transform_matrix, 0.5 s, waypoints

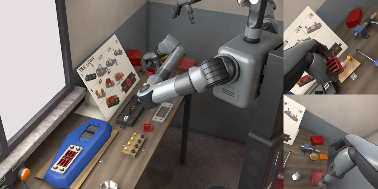R 561 -231 360, 0 0 -100, 100 0 0, 96, tips 17 -13 122, 29 106 123, 6 107 125, -18 107 121. L 559 25 151, 1 0 -100, -99 -11 -1, 38, tips 17 -19 123, 26 -73 124, 6 -74 124, -14 -43 56. Base. Camera -567 1363 1181, 55 -62 -56, -74 -67 1
right matrix: 0.000 1.000 -0.001 0.561 1.000 0.000 0.001 -0.231 0.001 -0.001 -1.000 0.360; gripper: 0.096; thumb: 0.017 -0.013 0.122; index: 0.029 0.106 0.123; middle: 0.006 0.107 0.125; ring: -0.018 0.107 0.121
left matrix: 0.113 -0.994 0.006 0.559 -0.994 -0.113 -0.003 0.025 0.004 -0.006 -1.000 0.151; gripper: 0.038; thumb: 0.017 -0.019 0.123; index: 0.026 -0.073 0.124; middle: 0.006 -0.074 0.124; ring: -0.014 -0.043 0.056
base: 0.000 0.000 0.000

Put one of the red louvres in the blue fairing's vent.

right matrix: 0.000 1.000 0.000 0.561 1.000 0.000 0.000 -0.231 0.000 0.000 -1.000 0.360
left matrix: 0.205 -0.979 0.004 0.515 -0.979 -0.205 0.004 0.211 -0.003 -0.004 -1.000 0.165; gripper: 0.024; thumb: 0.018 -0.033 0.120; index: 0.025 -0.066 0.123; middle: 0.006 -0.066 0.122; ring: -0.013 -0.043 0.056
